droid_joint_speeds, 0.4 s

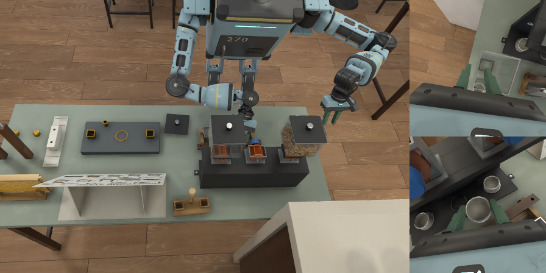R joints 78 16 -78 103 9 -102 90, 543 -63 108, 69 -22 -69, -30 -95 1, 54. L joints 99 66 -74 120 71 -86 56, 485 324 209, 30 3 -95, 5 -100 -1, 31. Torso joints 431. Base. Camera 1146 -321 1210, -50 9 -86, 4 100 8

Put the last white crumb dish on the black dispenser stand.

[-0.01, -0.64, 0.06, -1.02, -0.14, 0.00, 0.27, 0.56, -0.01, 0.00, -0.01, -0.02, -0.02, 0.02, -0.01, 0.72, 0.000, 0.000, 0.000, 0.000]
